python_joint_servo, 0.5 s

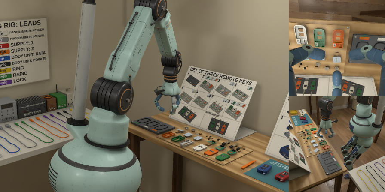R joints -37 26 110 -7 38 -40, 361 279 124, 0 0 -100, 15 99 0, 46, tips 0 -31 132, 27 16 132, -27 16 132. Torso joints 287. Base. Camera -509 -1327 770, 40 87 -30, 91 -41 2
arm.servo_j([-0.640, 0.461, 1.918, -0.117, 0.665, -0.692])
arm.gripper.move(0.046)
arm.move_thumb(0.000, -0.031, 0.132)
arm.move_index(0.027, 0.016, 0.132)
arm.move_middle(-0.027, 0.016, 0.132)
torso.move(0.287)
base.move(0.000, 0.000, 0.000)

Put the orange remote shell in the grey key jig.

arm.servo_j([-0.635, 0.558, 1.899, -0.133, 0.581, -0.646])
arm.gripper.move(0.047)
arm.move_index(0.028, 0.016, 0.132)
arm.move_middle(-0.028, 0.016, 0.132)
